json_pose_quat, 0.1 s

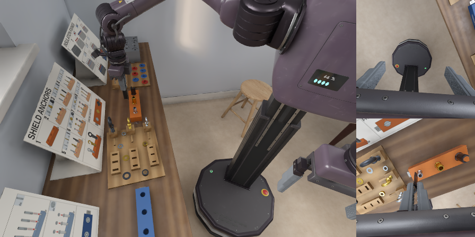R 81 -673 204, 0 0 -100, -96 -28 0, 6. L 375 -19 385, 0 0 -100, 0 -100 0, 110. Base. Camera 593 -226 730, -63 -22 -75, -39 92 5
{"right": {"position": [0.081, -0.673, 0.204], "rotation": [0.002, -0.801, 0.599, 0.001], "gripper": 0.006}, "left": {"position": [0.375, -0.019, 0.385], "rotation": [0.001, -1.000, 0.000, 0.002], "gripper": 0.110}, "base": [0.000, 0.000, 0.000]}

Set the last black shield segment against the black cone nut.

{"right": {"position": [0.032, -0.692, 0.207], "rotation": [-0.002, -0.782, 0.623, -0.002], "gripper": 0.000}, "left": {"rotation": [0.001, -1.000, 0.000, 0.001]}}
